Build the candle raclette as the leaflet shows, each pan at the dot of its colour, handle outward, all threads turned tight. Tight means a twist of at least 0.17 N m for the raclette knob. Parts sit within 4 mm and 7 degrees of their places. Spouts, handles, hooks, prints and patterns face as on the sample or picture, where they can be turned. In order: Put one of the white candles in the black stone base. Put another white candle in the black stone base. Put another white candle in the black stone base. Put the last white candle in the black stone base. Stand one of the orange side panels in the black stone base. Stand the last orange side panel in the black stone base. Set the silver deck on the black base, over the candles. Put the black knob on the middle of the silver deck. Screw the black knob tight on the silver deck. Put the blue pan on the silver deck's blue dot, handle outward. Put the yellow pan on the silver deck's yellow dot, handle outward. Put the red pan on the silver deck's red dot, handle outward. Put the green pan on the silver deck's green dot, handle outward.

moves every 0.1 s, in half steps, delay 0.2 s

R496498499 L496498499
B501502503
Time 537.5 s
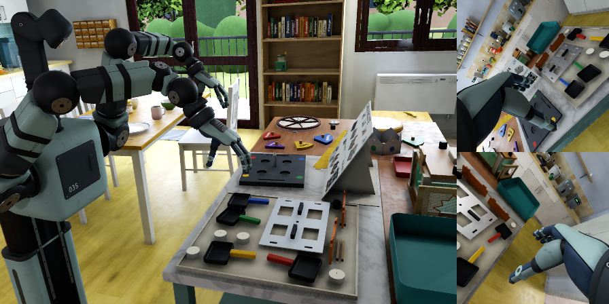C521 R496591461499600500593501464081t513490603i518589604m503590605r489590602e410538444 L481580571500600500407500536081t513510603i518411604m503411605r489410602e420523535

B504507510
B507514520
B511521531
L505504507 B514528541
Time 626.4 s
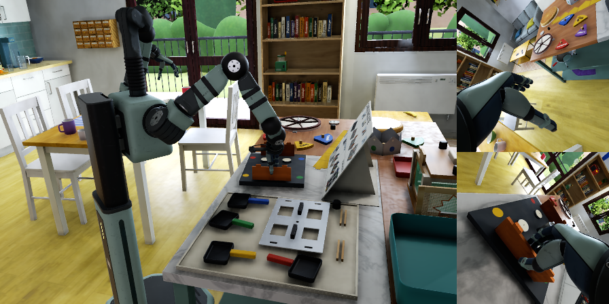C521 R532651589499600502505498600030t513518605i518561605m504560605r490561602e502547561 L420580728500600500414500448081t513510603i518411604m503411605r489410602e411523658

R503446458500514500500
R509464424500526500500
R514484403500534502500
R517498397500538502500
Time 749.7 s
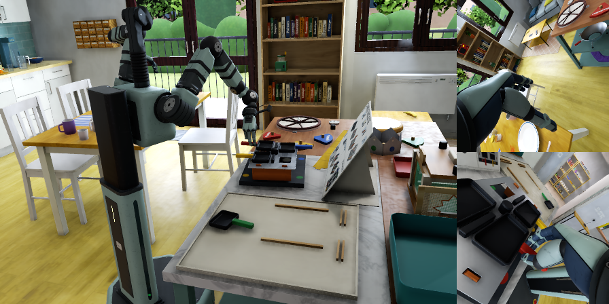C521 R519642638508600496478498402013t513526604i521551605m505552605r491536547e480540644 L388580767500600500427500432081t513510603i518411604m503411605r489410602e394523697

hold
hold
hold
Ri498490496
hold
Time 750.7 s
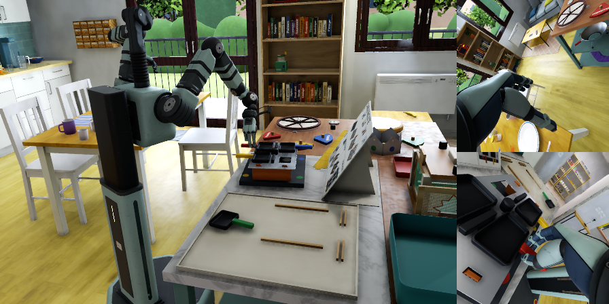C521 R518643638508600496478498402013t512526604i520551605m505552605r491536547e481541645 L388580767500600500427500432081t513510603i518411604m503411605r489410602e394523697

Rt500500499i500501500m500501500
Rt500499500i500501500
Rt500496500i500505500m500505500
Rt500492501i500509500m500508500r500499504
Rt500490501i500511500m500511500
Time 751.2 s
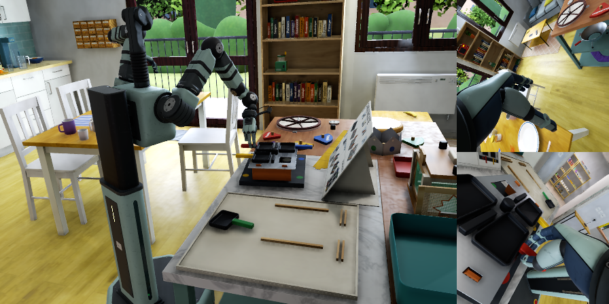C521 R518643638508600496478498402018t512524604i521553605m505554605r491536547e481541645 L388580767500600500427500432081t513510603i518411604m503411605r489410602e394523697

Rt500492500i500509500m500509500r500499504
Rr500499505
Ri499502500
Rr500499504
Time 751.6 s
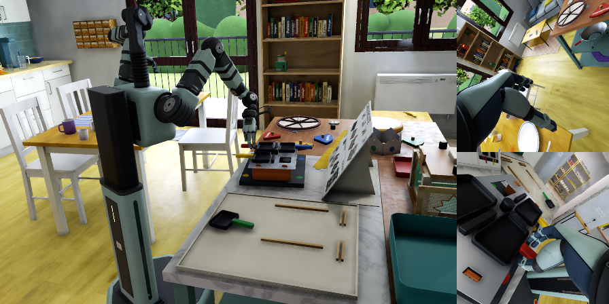C521 R518643638508600496478498402037t512514605i521564605m505565605r491535550e480541645 L388580767500600500427500432081t513510603i518411604m503411605r489410602e394523697

hold
R501492496
R499480496
R496468483
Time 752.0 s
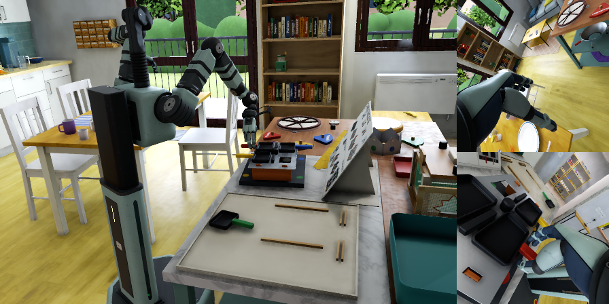C521 R518643638508600496478498402041t512513604i520566605m505567605r491534555e480541645 L388580767500600500427500432081t513510603i518411604m503411605r489410602e394523697

R493456459500502500500
R489458432500506502500
R484472406502506502500
R483484392502506502500
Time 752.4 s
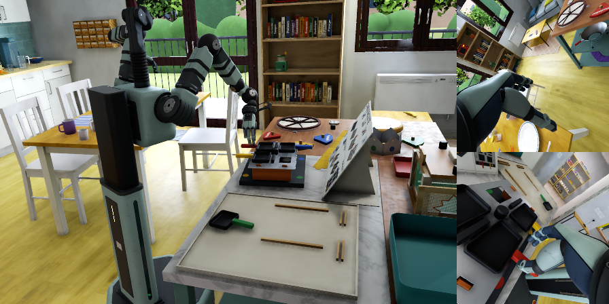C521 R518637634508600496478498403041t512513604i520566605m505567605r491533556e477536641 L388580767500600500427500432081t513510603i518411604m503411605r489410602e394523697

R482490387502508502500
R482492387500508502500
R482496389500508500500
R482504389502508500500
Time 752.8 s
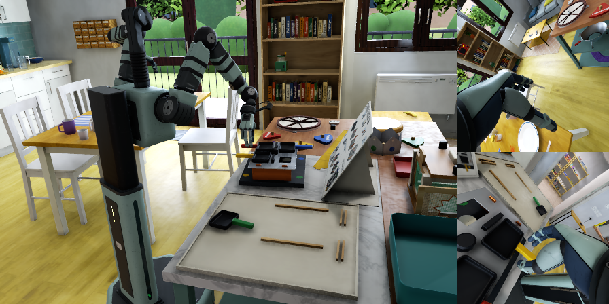C521 R515632612506600497472499404041t512513604i520566605m505567605r491533556e476529629 L388580767500600500427500432081t513510603i518411604m503411605r489410602e394523697

R482510389502508502500
R482516389500508502500
R482520389500508502500e532510458
R482522389500508502500e535516471
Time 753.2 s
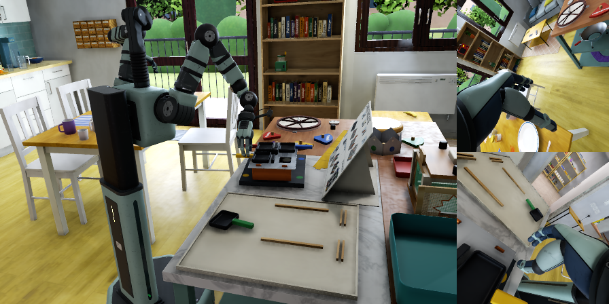C521 R511633588505600498467500406041t512513604i520566605m505567605r491533556e479527617 L388580767500600500427500432081t513510603i518411604m503411605r489410602e394523697

R481522391500508502500e539522480
R481522391500508500500e543526473
R481524391500506500500e543528454
R481526391500506502500e547534453
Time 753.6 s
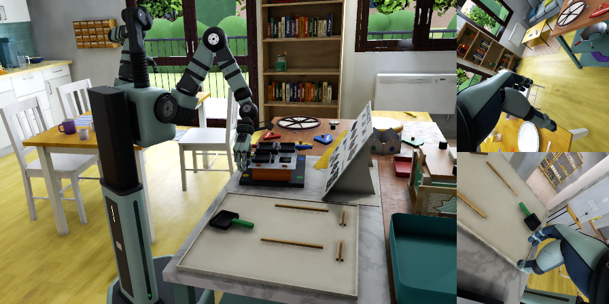C521 R508637567503600498462500408041t512513604i520566605m505567605r491533556e486530609 L388580767500600500427500432081t513510603i518411604m503411605r489410602e394523697

R481526391500508502500e544538448
R481528391500508502500
R481530393500508500500
R482530400500508500500
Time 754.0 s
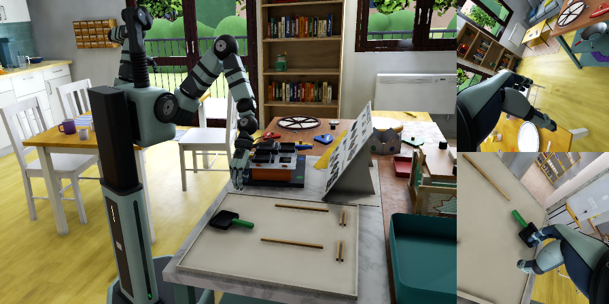C521 R504643540501600499456500410041t512513604i520566605m505567605r491533556e496537599 L388580767500600500427500432081t513510603i518411604m503411605r489410602e394523697

R483530410500506500500e528550449
R485526431500504502500e526546467
R490518455500504502500e514532474
R493510476
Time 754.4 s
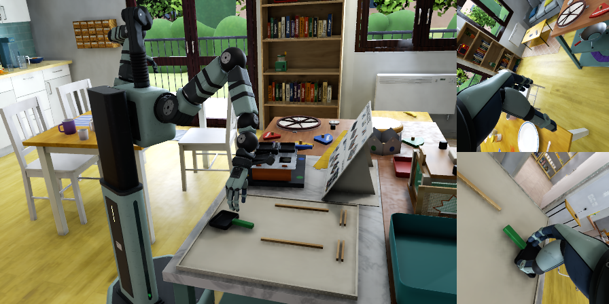C521 R501649521500600500451500413041t512513604i520566605m505567605r491533556e502547584 L388580767500600500427500432081t513510603i518411604m503411605r489410602e394523697

hold
hold
hold
hold
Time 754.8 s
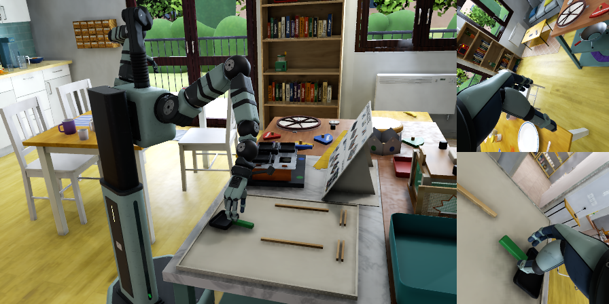C521 R499653512499600500450499414041t512513604i520566605m505567605r491533556e504552580 L388580767500600500427500432081t513510603i518411604m503411605r489410602e394523697

hold
R498498500
hold
R498498502
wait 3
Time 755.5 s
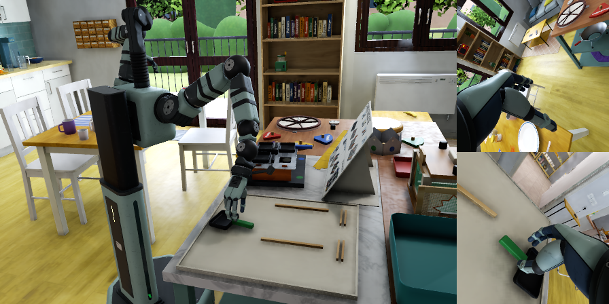C521 R499653512499600500450499414041t512513604i520566605m505567605r491533556e504552580 L388580767500600501427500432081t513510603i518411604m503411605r489410602e394523697

R493508503t501504500i500497500m500497500
R489520504500500498500t501505500i500495500m500495500
R489524502i500495500m500495500
R496522501t500504500i500495500m500495500
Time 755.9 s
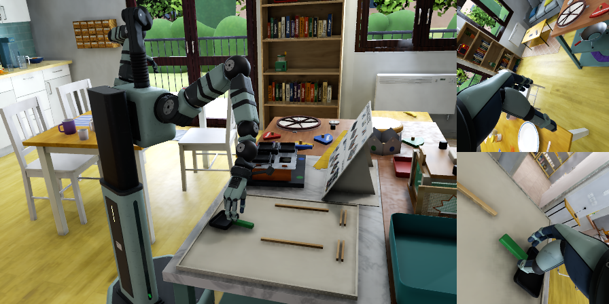C521 R499654512500600500450499414040t512513604i520566605m505566605r491533556e504552580 L388580767500600501427500432081t513510603i518411604m503411605r489410602e394523697

R498518502t500503500i500495500m500495500
R498514500t500503500i500495500m500495500
Rt500503500i500495500m500495500
Rt500503500i500495500m500495500
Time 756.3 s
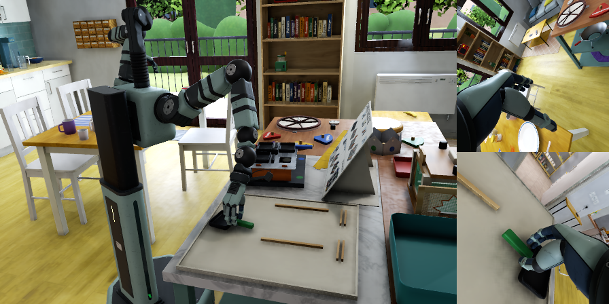C521 R498659513500600500450500414027t513519604i520558605m505559605r491533556e505555577 L388580767500600501427500432081t513510603i518411604m503411605r489410602e394523697

Rt500503500i500495500m500495500
Rt500504500i500494500m500495500
Ri500494500m500495500
Rt500499500i500494500m500495500
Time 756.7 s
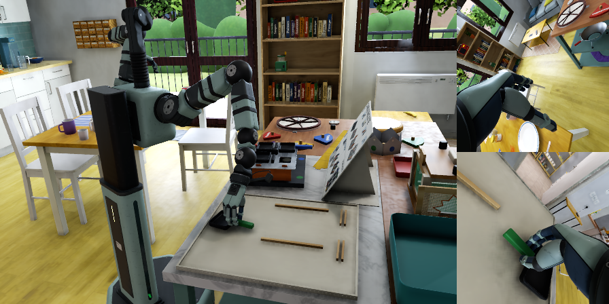C521 R498660512500600500450500414018t513522604i520552606m505553605r491533556e505556577 L388580767500600501427500432081t513510603i518411604m503411605r489410602e394523697

Rt500504499i500497499m500499499
Rt501513497i499495498m500496498r500501498
Rt502521494i499493497m500494497r500500497
Rt502521493i498491496m499492496
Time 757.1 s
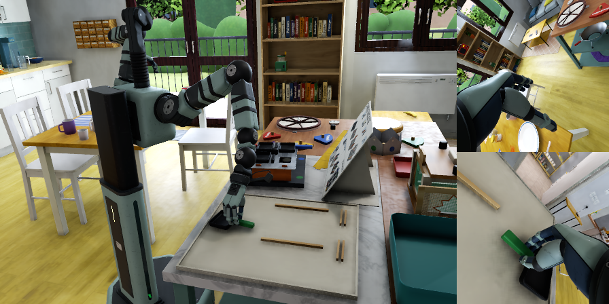C521 R498660512500600500450500414016t513521605i520548606m505549606r491533556e505556577 L388580767500600501427500432081t513510603i518411604m503411605r489410602e394523697

R498496502t502521493i498489496m499490496r500500498
R498482502r500500498
R499466504r500500498
R510448519500498500500r500500498
